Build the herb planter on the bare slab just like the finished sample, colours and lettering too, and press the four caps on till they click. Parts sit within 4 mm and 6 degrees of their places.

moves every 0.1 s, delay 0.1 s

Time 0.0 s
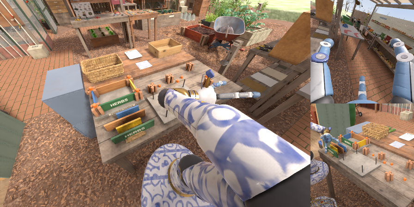C550 R576578315599507507506509401142t500418647i571541647m429541647e536536241

hold
R498500503503501501500t500506500i495497500m505497500
R495500506507502503500t500512500i490494500m510494500
R492499510511503506500t500511500i490494500m510494500
R490499513515504507500t500509499i491495499m509495499
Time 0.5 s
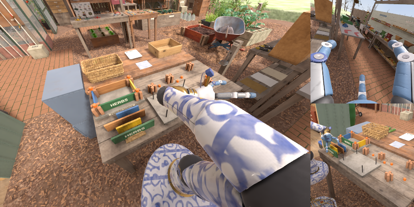C550 R574578317599510506504516401130t500427647i563536647m437536647e536536243

R489499514517505507500t500506500i491495500m509495500
R488499515517505507500t500505500i490495500m510495500
R489499514517504508500t500506500i490494500m510494500
R489499514516504508500t500507500i490494500m510494500
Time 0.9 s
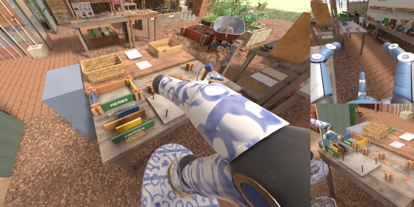C550 R569578323598520502494539408107t500435647i552530647m448530647e535535249

R489499514516505508500t500508500i490494500m510494500
R489499514517505507500t500508500i496498500m504498500
R489499514517505507500t500508500i496498500m504498500
R489499514517504508500t500508500
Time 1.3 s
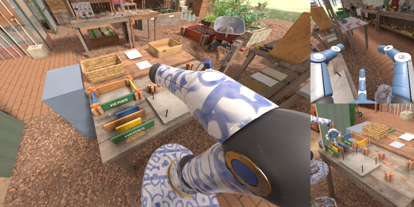C550 R564578329595531501482559422087t500445647i543525647m457525647e535534255

R489499514517504508500t500501500i494496499m506496499
R489499514517504508500t500513498i479488495m521488495
R489499514517505507500t500503500i501500500m500499500
R489499513516505507500t500502500i505503501m495503501
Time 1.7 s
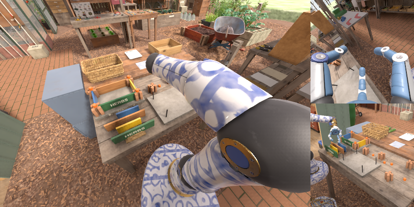C550 R559578335591542504469574441062t500455646i531518645m469518645e534534258

R489500514516505508500
R489499514517505508500
R489499514517506508500
R489499514516507508500
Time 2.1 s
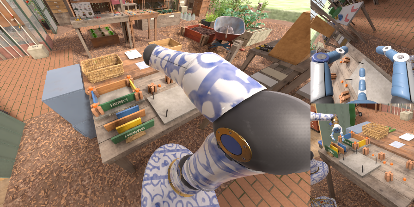C550 R554578341586550508456582463076t500453646i540523647m460523647e534534262

R489500514515507508500
R489499514515508508500
R489499514514509508500
R489499514514509509500
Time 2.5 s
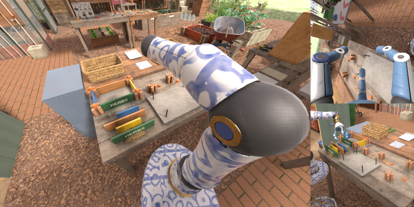C550 R549578347580558511443581488077t500453646i540523647m460523647e534534266

R489500514514509509500
R489499513513510509500
R489500514513510509500
R489500514513510509500
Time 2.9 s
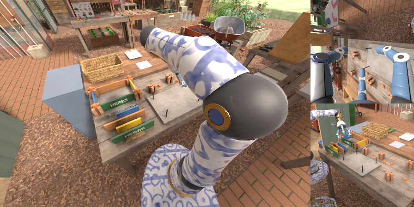C550 R544578353574567511432572513077t500453646i540523647m460523647e533535271

R489499513513511509500
R489499514513511509500
R489500514512511509500
R490499514512511509500
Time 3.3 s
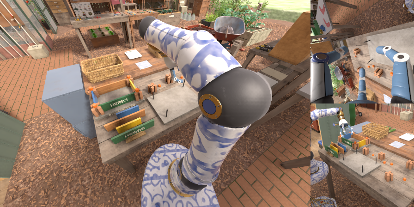C550 R539578359566574513428558538077t500453646i540523647m460523647e533536276

R490499514512512510500
R489499514511512510500
R489500514510512509500
R489500514510513509500
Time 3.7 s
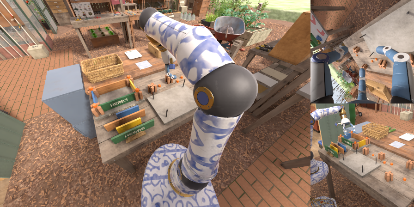C550 R534578366558580515430540559077t500453646i540523647m460523647e532537281

R492500510508509507500
R497500505504504503500
hold
R500500500
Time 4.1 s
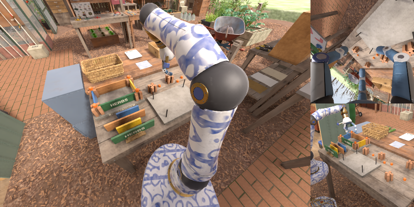C550 R531578369553583516435528570077t500453646i540523647m460523647e532538285

hold
R497499503502503503500
R492499509506509507500
R490500513508513509500
R489500514508514510500
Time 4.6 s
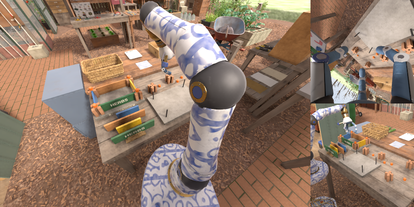C550 R530578371550585516438523575077t500453646i540523647m460523647e531539287

R490500514508514510500
R490500514509514510500
R490501514509514510500
R489503513507514510500
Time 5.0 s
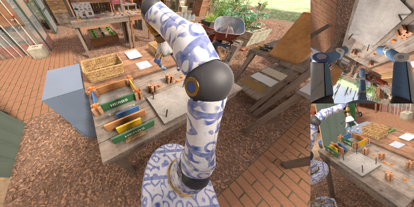C550 R525578377541590517453504588077t500453646i540523647m460523647e530541293

R489506514506515510500
R489509514506515510500
R490511513506515510500
R491513512504515509500
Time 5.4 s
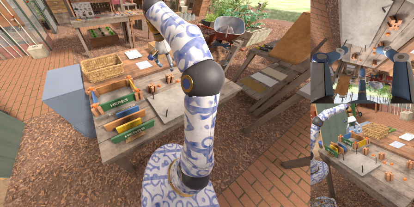C550 R520581383531593518475490596077t500453646i540523647m460523647e530544298

R491516512503516509500
R490519513503516510500
R491520512502516510500
R492522512501516510500
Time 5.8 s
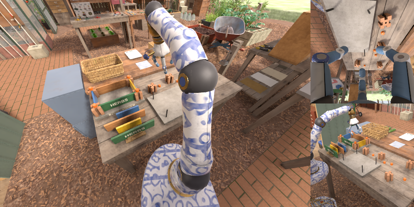C550 R515588388522596517500483599077t500453646i540523647m460523647e529546303

R491523512501516510500
R491523512501516511500
R491523512501516511500
R492523512501516510500
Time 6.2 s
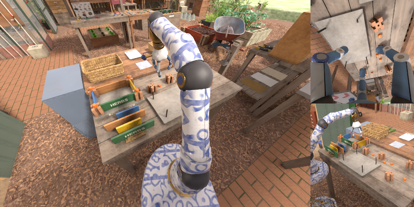C550 R511598393511598514527484595077t500453646i540523647m460523647e529549308

R492523511501515510500
R491522511501516510500
R491523511501516510500
R491524512501516510500
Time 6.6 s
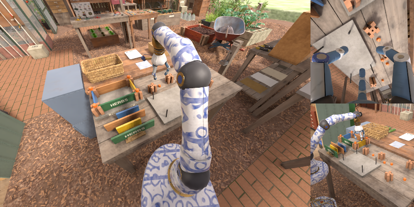C550 R507608398500599513551489585077t500453646i540523647m460523647e530552311

R492523512501516511500
R492523511501516511500
R492523511501516510500
R491523511502516510500
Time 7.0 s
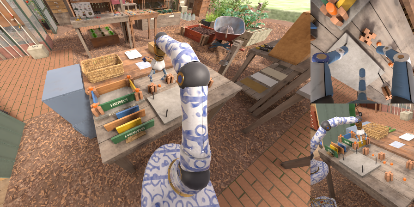C550 R503618403488598516571498570077t500453646i540523647m460523647e531554314

R491523511501516510500
R491523511501516510500
R491523511501516510500
R491522511501516510500
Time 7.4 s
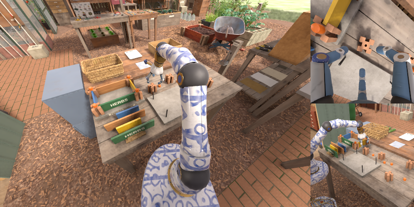C550 R499628408478595521586509551077t500453646i540523647m460523647e532556316

R493519509501513508500e505504505
R494515507501510506500
R497508504501506504500
R498503502501503502500
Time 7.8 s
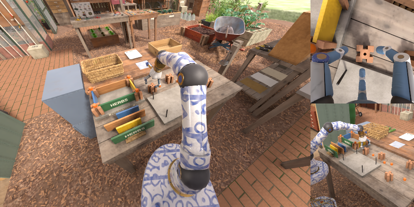C550 R496637412472592527592519533077t500453646i540523647m460523647e533558319

hold
hold
R500501500
R503508503
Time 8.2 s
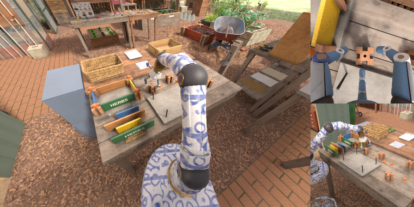C550 R495638413471591528593520531077t500453646i540523647m460523647e533558319

R505515505500501500500
R504521505
R501522502
R500521501
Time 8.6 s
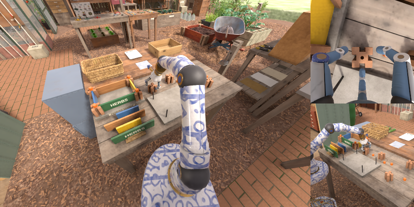C550 R497645415471591528593520530077t500453646i540523647m460523647e534560321

R501517500
R501509500
R500503500
hold
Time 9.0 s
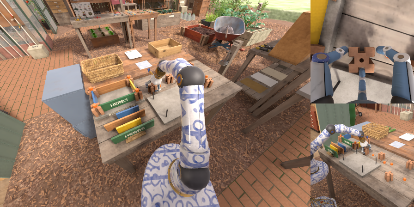C550 R497650415471591529593520530077t500453646i540523647m460523647e534562323

Rt500503500i498499500m502499500
Rt500508500i493496500m507496500
Rt500512500i490494500m510494500
Rt500512500i490494500m510494500
Rt500498500i500499500m511494500
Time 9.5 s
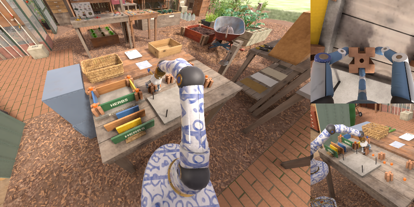C550 R497651415471591529593520530066t500459647i535521647m465520647e534562323

Rt500505498i494495498m504498498
Rt500514496i482487494m512494495
Rt500524492i472482488m518490491
Rt500525492i472481487m518490492
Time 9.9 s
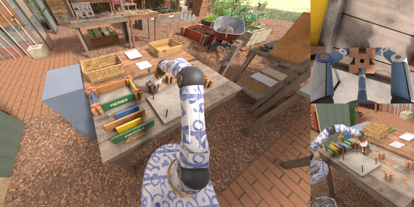C550 R497651415471591529593520530058t500460647i534521647m473516646e534562323

Ri474478487m513493494
Rm513494495
Ri475477487
R501497499i476476487
R501484499
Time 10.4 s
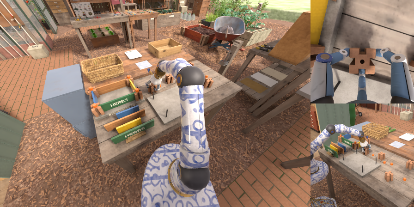C550 R497651415471591529593520530052t500462646i531522646m477513644e534562323

R500471500i477475488m513495495
R499465500t500522493i478474488
R500469499
R501481499i478473488m511496496
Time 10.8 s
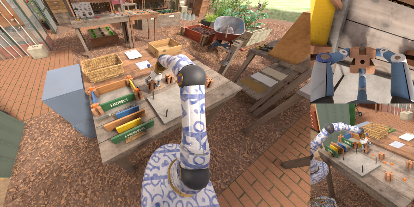C550 R497641415471591529593520530052t500462646i532521646m478512644e533560321

hold
Ri478473487m509497497
R500499500
R500496499
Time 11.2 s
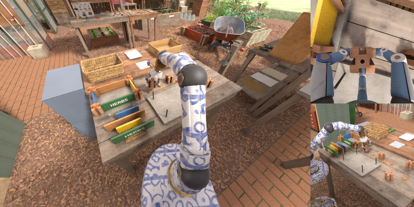C550 R497637415471591528593520530052t500462646i533521646m479513644e533559319

R501488494500501500500i478473487m507497498
R502477487499503499500
R504465481499505499500
R504460478499505499500i478472487m506498498
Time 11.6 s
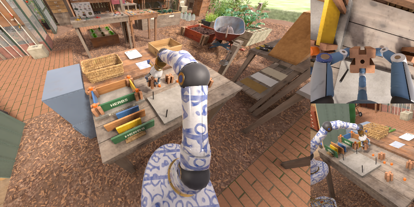C550 R497630411473592529594520527052t500462646i533521646m479513644e533556316

R505461473499506499500
R506466467498507498500
R508479459498509498500
R509492454498509498500t501523492m505498498
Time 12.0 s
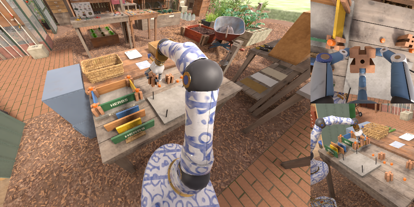C550 R500616399477593530597518517052t500462646i533520646m479513644e533546303

R509501454497509499500
R508505458497508499500t501523492m504499498
R506508467498506499500
R505508477498505499500
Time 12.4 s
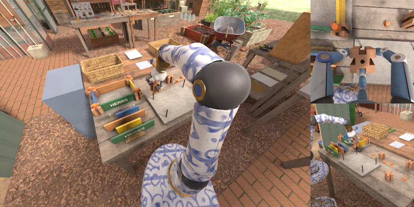C550 R503617381482594530598517505052t500462646i533520646m479513644e533538286

R503505488t501523492m503499499
hold
hold
hold
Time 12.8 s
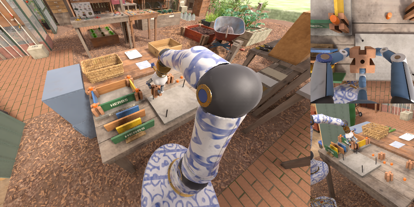C550 R504619376484594529599517501052t500462646i533520646m478513644e534537281

R495500509499500500500
R490501519
R487503524499500499500
R488502523
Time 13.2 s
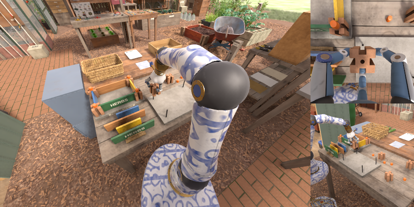C550 R502619380484595528599517501052t500462646i533520646m478513644e533538286

R491504516500501500500
R496507508
R499508502
R500507500
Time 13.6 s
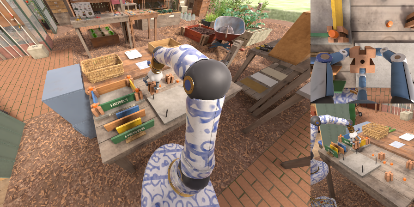C550 R498623387485595527599516500052t500462646i533520646m478513644e530541294

R500504500
Rt501523492i477473486m502499500
hold
hold
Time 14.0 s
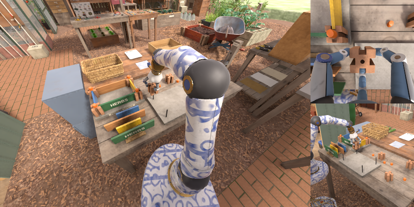C550 R498625387485595528599516500052t500462646i533521646m478513645e530542294

R500512500
R500525500
R500532500
R501532500
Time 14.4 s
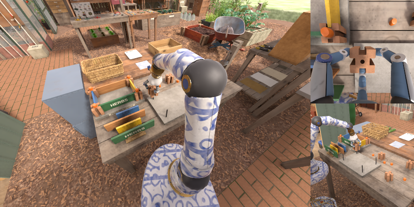C550 R498632387485595527599516500052t500462646i533521646m478513645e530543296

R501529500
R500523500
R500512499
hold
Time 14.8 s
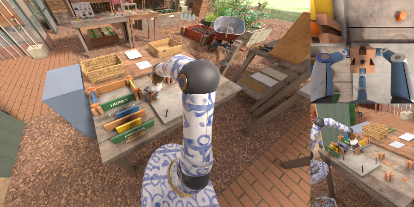C550 R498644387485595528599516500052t500462646i533521646m478513645e529545300

hold
R500500500
R500501500t501517495i479481491m502500500
Rt500506499i494493498m501500500
Rt500499500i501500500m499500500
Rt500499500m499501500
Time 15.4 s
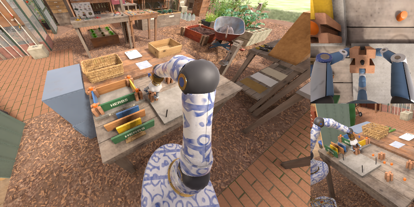C550 R498644387484595528599516500053t500461646i533521646m478513645e529545301

Rt500498500i502500500m498502500
Rt500498500i502500500m497502500
Rt500495500i505502500m492505501
Rt500492500i508503500m482511502
Rt500495500i506502500m480512501
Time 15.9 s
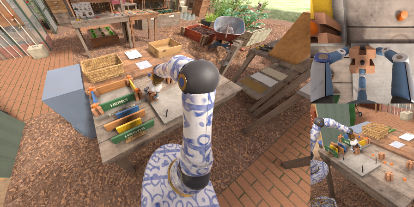C550 R498644387484595528599516500063t500456646i537523646m474515645e529545301

Rt500499500i502500500m481511500
Rt500502500i499499500m495503500
Rm502499500
Ri499499500m505497501
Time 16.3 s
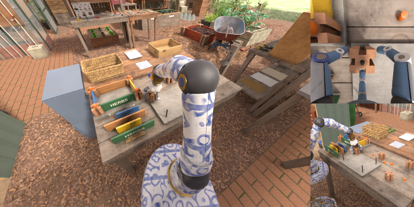C550 R498644387484595528599516500080t500454646i541524646m456526646e529545301

hold
hold
R501484499
R504470499500500499500t500499500m499500500
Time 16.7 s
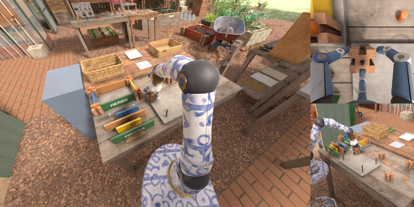C550 R498644387484595528599516500076t500454646i540523647m460523647e529545301

R519468502501503499500
R536476507502506498500
R548487511503509498500
R552495513503510497500
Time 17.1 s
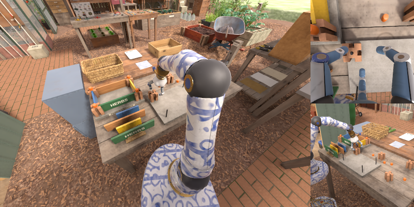C550 R509632389488594531599514495077t500453646i540523647m459523647e531542295

R553499513503510497500e513501502
R554500513502510498500
R555500514502510499500
R555500514502510500500
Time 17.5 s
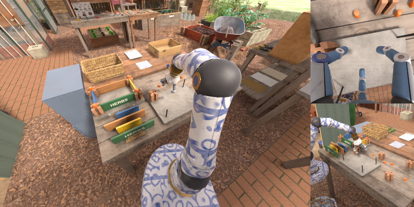C550 R532631395496594535597512480077t500453646i540523647m459523647e537542296

R555500514502510501500
R554499514501509502500
R554500514501509502500
R554500514502509502500
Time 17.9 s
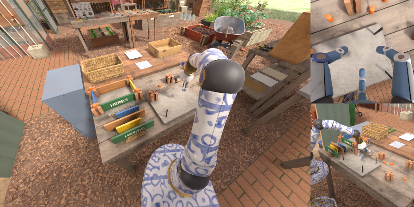C550 R556631401499593537593515467077t500453646i540523647m459523647e543545300

R555500514502509502500
R554501514502509501500
R554502514503509501500
R554502514503509501500
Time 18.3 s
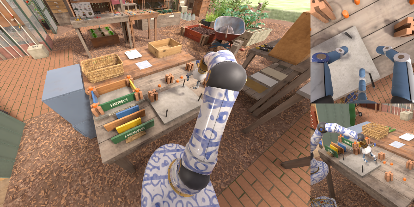C550 R580631407502592539588518455077t500453646i540523647m459523647e551550307

R554503513503509500500
R551504513503509500500
R541503510503508500500
R530502508502506500500
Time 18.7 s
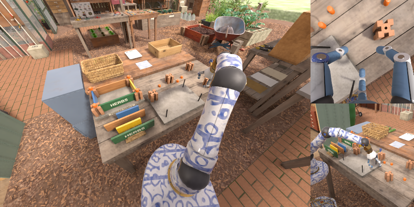C550 R602633412506591542581521445077t500453646i540523647m459523647e560558314

R515501504
hold
R500499500
hold
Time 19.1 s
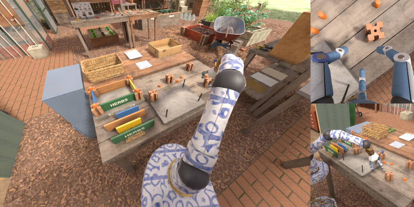C550 R608633414507590543579521442077t500453646i540523647m459523647e564562317

hold
B500497502
B501492506
B502486510
B503480514
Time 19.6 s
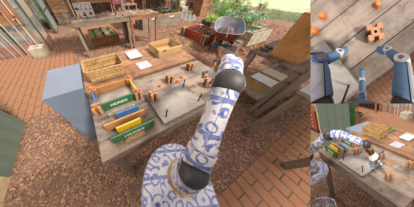C550 R608633414507590543579521442077t500453646i540523647m459523647e564562317

B503474519
B504469523
B505463526
B506459529
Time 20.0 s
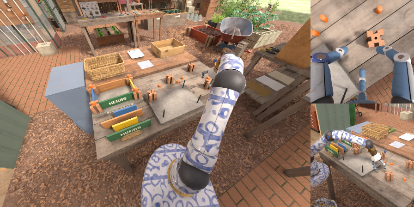C550 R608633414507590543579521442077t500453646i540523647m459523647e565562317

B507454533
B508450536
B508446538
B509444540
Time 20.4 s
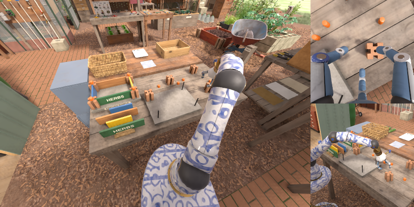C550 R608633414507590543579521442077t500453646i540523647m459523647e566562318

B509441542
B510439544
B510437545
B510436546
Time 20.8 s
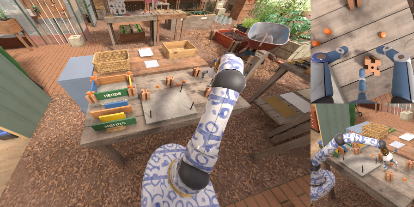C550 R608633414507590543579521442077t500453646i540523647m459523647e564562317

B510436546
B511436546
B510437545
B510438545
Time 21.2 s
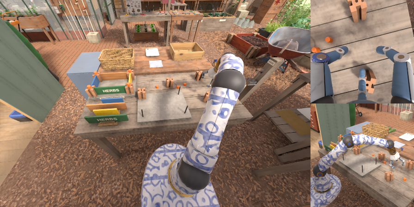C550 R608633414507590543579521442077t500453646i540523647m459523647e564562317

B510440544
B509442542
B508444540
B508448537
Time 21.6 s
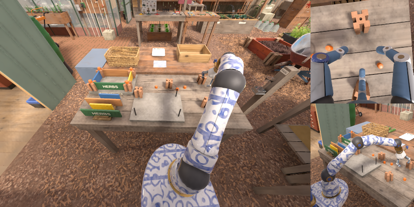C550 R608633414507590543579521442077t500453646i540523647m459523647e564562316

B508451535
B507456532
B505460529
B504465525
